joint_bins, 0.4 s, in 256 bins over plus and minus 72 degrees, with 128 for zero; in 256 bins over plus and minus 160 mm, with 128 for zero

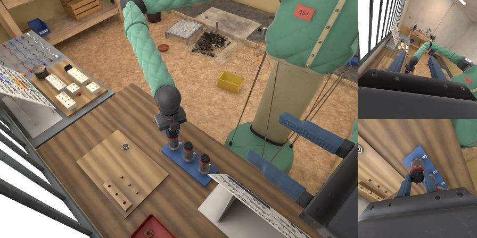R joints 75 56 -93 115 -105 80 0, 675 -261 146, 0 0 -100, -88 48 0, 32. L joints 57 9 -5 88 -75 97 158, 839 93 637, -18 -98 -10, -95 15 26, 60. Torso joints 820. Base. Camera 1029 100 888, -45 -41 -79, -62 78 -5

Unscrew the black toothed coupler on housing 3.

132 128 123 128 129 125 45 3 128 128 128 128 128 128 128 139 128 128 128 128
